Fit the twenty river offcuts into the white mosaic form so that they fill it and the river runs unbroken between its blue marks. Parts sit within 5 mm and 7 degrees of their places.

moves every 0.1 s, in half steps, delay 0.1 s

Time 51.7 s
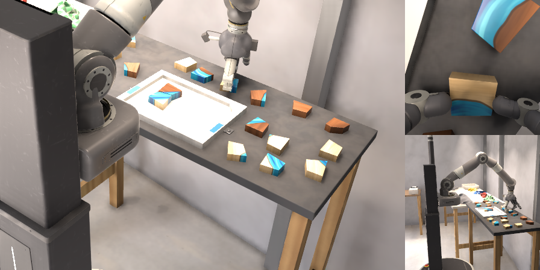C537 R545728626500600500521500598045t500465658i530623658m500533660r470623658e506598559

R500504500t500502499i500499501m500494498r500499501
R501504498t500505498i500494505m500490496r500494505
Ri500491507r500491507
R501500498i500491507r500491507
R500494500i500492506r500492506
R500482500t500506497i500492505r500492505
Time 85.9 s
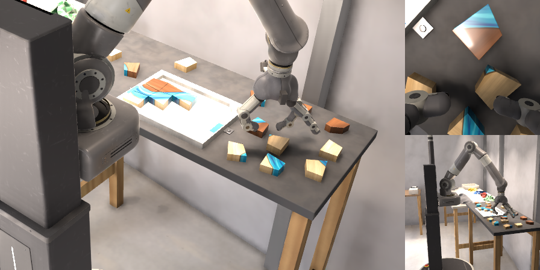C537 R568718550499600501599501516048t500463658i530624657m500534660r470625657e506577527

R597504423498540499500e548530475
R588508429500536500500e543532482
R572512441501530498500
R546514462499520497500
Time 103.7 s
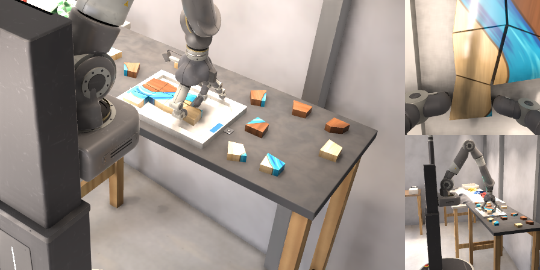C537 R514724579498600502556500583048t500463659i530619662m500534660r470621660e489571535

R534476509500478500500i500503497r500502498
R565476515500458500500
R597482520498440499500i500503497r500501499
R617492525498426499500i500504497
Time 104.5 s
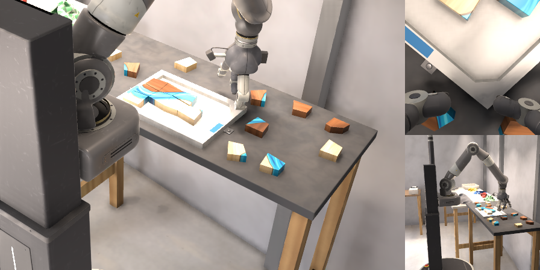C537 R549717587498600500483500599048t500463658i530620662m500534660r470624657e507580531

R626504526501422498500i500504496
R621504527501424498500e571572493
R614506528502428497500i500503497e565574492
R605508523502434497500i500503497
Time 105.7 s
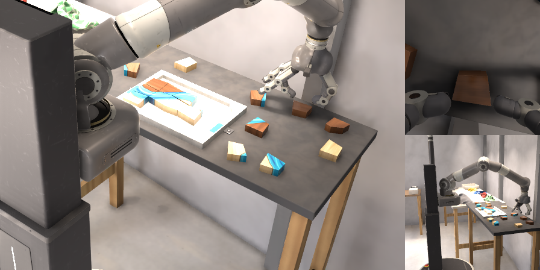C537 R596720597500600501407500536048t500463658i530620662m500534660r470624657e534610532

Ri500503497
R500506500i500503497
R502512501497500501500i500506494
R502520501
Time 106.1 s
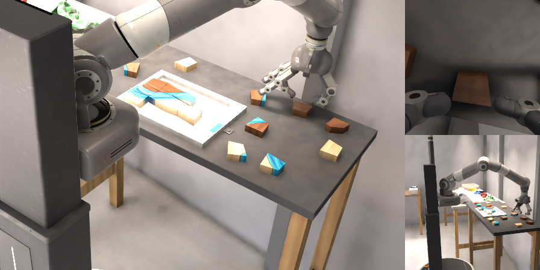C537 R596721597500600500407500536048t500463658i530617663m500534660r470624657e534610532

R499528502
R500528500
R500522500
R500516500
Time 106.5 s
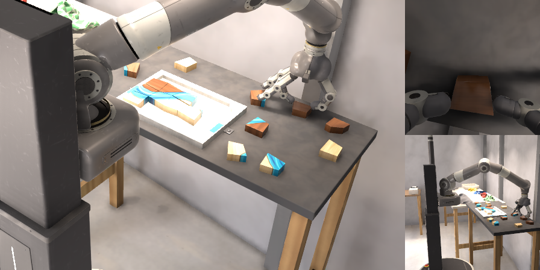C537 R596727597500600499407500536048t500463658i530619662m500534660r470624657e535614534

R500512500
Rt500504500m500496499
hold
R500502500m500495500
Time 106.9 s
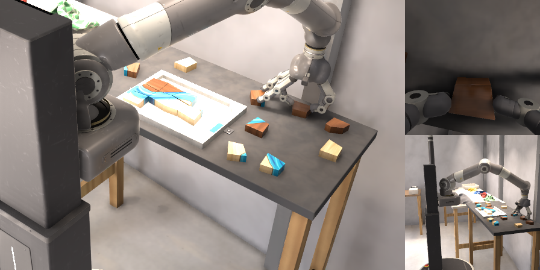C537 R596728597500600499407500536044t500465658i530619662m500532660r470624657e535615534

Rm500499500
Rt500504499i500504496m500495498r500498502
Rt500507498i500501500m500491496r500494505
Rt500508498i500496503m500489496r500493506
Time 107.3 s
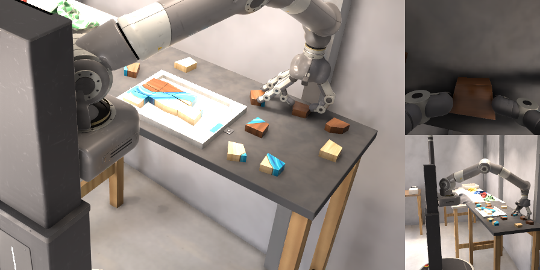C537 R596728597500600499407500536043t500466658i530618663m500532660r470623658e535615534

R500498500i500494505r500492506
R500490500i500492506r500492506
R500478500i500492505r500492506
R494468499500506500500i500494504r500492505
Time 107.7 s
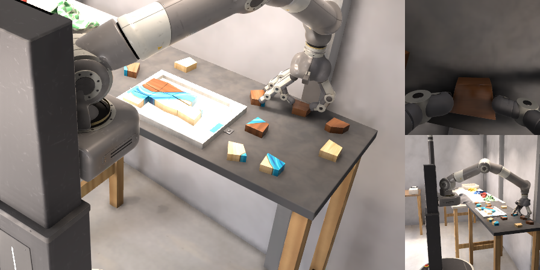C537 R596726597500600500407500536043t500466659i530612667m500533661r470616664e535614534

R483462501500520500500i500494504r500492505
R465462507500536500500i500493504r500492505
R448470513500554500500i500495503r500492505
R436480513500568500500r500492505
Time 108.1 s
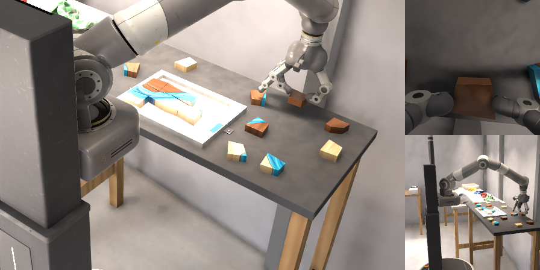C537 R591718598500600500416500555043t500466659i530604673m500533661r470606670e531607533

R429490514499576502500i500497501r500492504
R430498512499578502500r500492504
R429502514500578500500
R429502514500578500500i500496502e459464515
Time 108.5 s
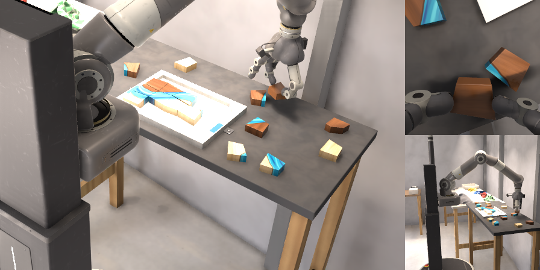C537 R576716601500600500460500592043t500466659i530600674m500533661r470597675e523597536

R429500514499578502500e459468515
R429502514499578502500e456468520
R428502516500578500500e453468521
R425502516500576500500
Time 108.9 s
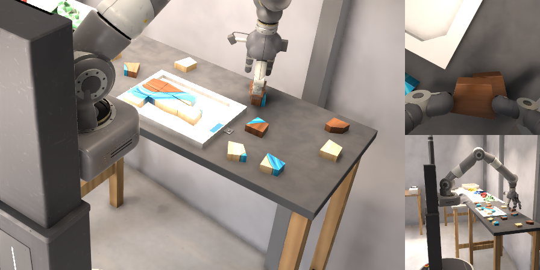C537 R560716604500600500519500598043t500466659i530597676m500533661r470595676e513589541

R426502515499576502500
R429502514499578502500
R429502514500578500500
R428500516500578500500
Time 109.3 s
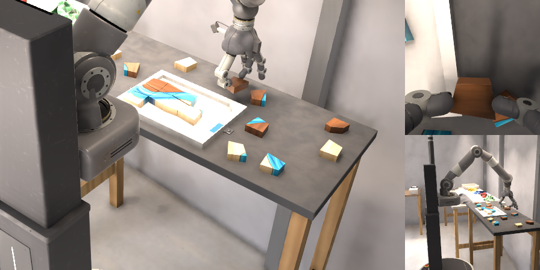C537 R542716608500600500576500565043t500466659i530596676m500533661r470595676e499582547

R428500516500578500500
R429502514500576500500
R427502513500578500500
R429502514500578500500
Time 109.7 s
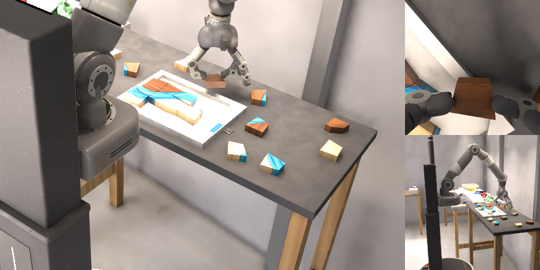C537 R528716611500600500598500518043t500466659i530596676m500533661r470595676e490580551

R429504514500578500500
R434504514500574500500
R439508513500566500500
R452510511500552500500
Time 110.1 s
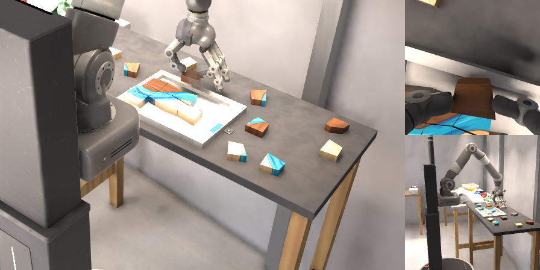C537 R511716614500600500590500456043t500466659i530596676m500533661r470595676e476577555

R471512506500530500500
R487510502500514500500
hold
R500504500
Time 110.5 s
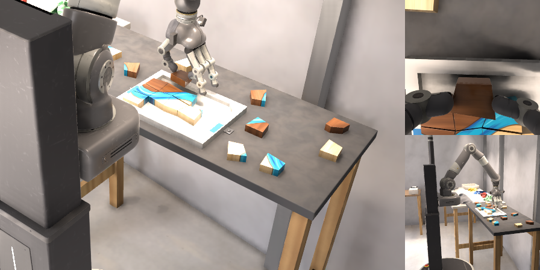C537 R507718615501600500582500442043t500466659i530596676m500533661r470595676e472577557

R500504500
hold
hold
R497502501504502500500
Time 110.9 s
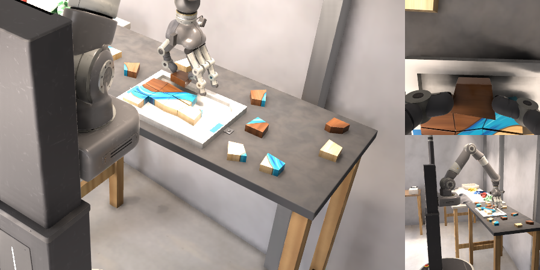C537 R507718615500600500582500443043t500466659i530596676m500533661r470595676e473578557

R497504501
R500510500
R500516500502500501500
R498516496
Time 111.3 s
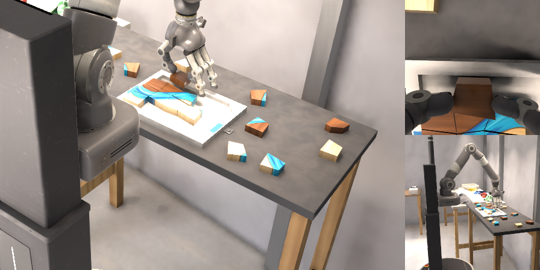C537 R507720615500600502581501442043t500466659i530596676m500533661r470595676e473577557

R496512491
R497512494
R501514498
R500518500
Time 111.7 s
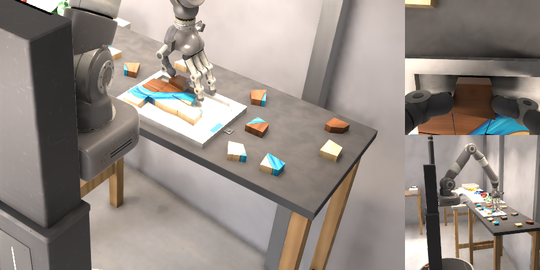C537 R506723614500600503581502442043t500466659i530596676m500533661r470595676e474578558

R500518500
R500514500
R500510500
hold
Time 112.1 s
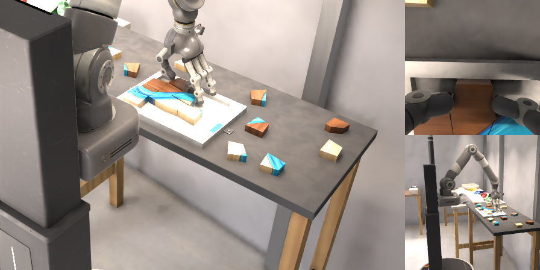C537 R506725615501600503581501442043t500466659i530597675m500533661r470595676e474579559

hold
hold
R501506498501500503500t500504498m500494498
Rt500501500i500500501m500499500
Rt500498500i500501500m500502500
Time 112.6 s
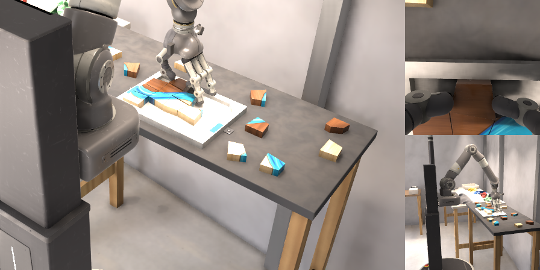C537 R506725615502600502581500442043t500466659i530597675m500533661r470595676e473580560

Rt500497500i500499500m500503501
Rt500497500i500501499
Ri500500499m500501500
R500502500i500499501
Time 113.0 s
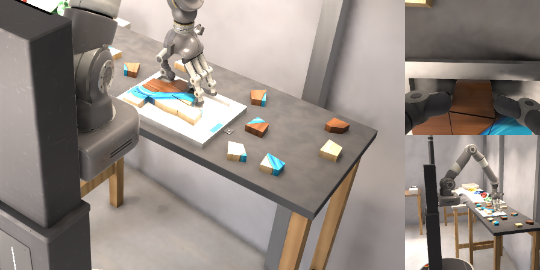C537 R506725614502600502581500442048t500464659i530599675m500535661r470595676e473580560

R500496500i500498501
R497490501i500497501
R492482505501498503500i500498501
R479478511499490502500i500512493r500513493
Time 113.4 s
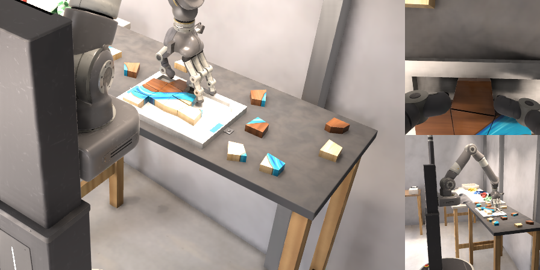C537 R506723615501600503581501442048t500463659i530596676m500535661r470595676e473579559

R462478522500482500500t500500499i500517490m500500499r500520489
R443484534500474500500i500519487r500520488
R433492539497468501500i500515489r500516489
R428498543497466501500i500511492r500511491
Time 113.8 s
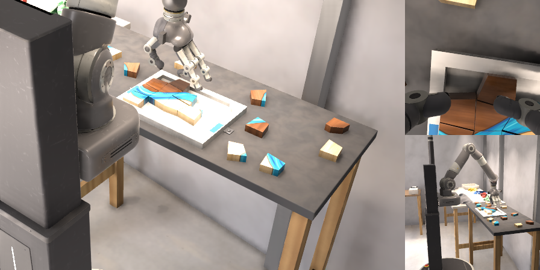C537 R494718621500600502591501459048t500463658i530616663m500535660r470617664e468577558

R426502542499466502500i500508494
R426502542499466502500r500504496e485508514
R426504542498466499500i500502498e485512517
R431508538498468499500e483514518
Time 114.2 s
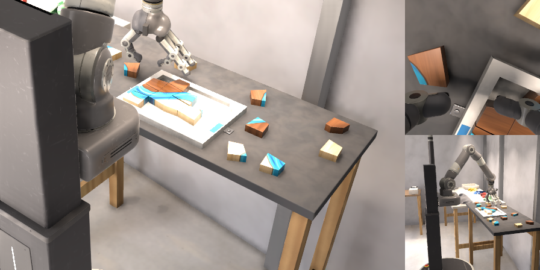C537 R480718630499600501598501481048t500463658i530624658m500535660r470623658e465579561

R437510535499472502500e482514519
R454512526499480502500e488512516
R475512515500490500500e494508510
R491510507502496501500e498502503
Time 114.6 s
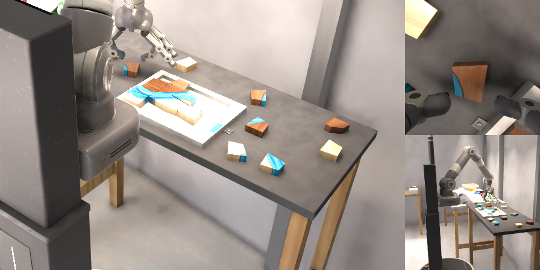C537 R468720637499600499600501499048t500463658i530624657m500535660r470624657e462583566

R497508501502498501500
hold
hold
hold
R501510498
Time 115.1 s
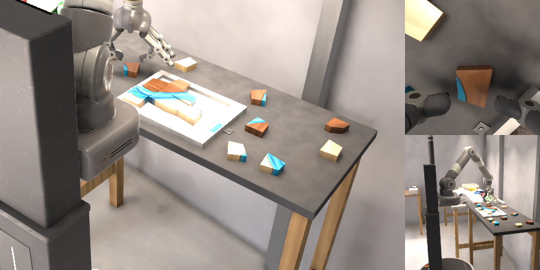C537 R467721637499600500600501501048t500463658i530624657m500535660r470624657e461584567

R501518498
R501524498501502498500
R502524501
R500522500
